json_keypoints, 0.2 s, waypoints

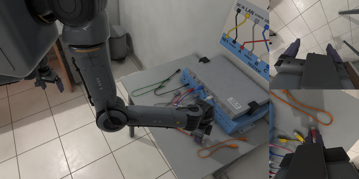R 83 -667 804, -7 -19 -98, -93 37 0, 15. L 220 119 820, 0 0 -100, 0 -100 0, 94. Base. Camera -342 -443 1604, 63 12 -77, 19 -98 1
{"right": {"points": [90.9, -644.2, 921.3, 98.8, -673.1, 803.8, 66.3, -660.2, 803.6]}, "left": {"points": [220.2, 119.5, 940.3, 220.2, 62.5, 820.3, 220.2, 176.5, 820.3]}, "base": [0.0, 0.0, 0.000]}

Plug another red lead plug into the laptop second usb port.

{"right": {"points": [90.0, -639.8, 936.3, 92.1, -665.8, 818.7, 73.2, -659.2, 818.7]}, "left": {"points": [220.2, 119.6, 940.4, 220.2, 62.6, 820.4, 220.3, 176.6, 820.3]}}
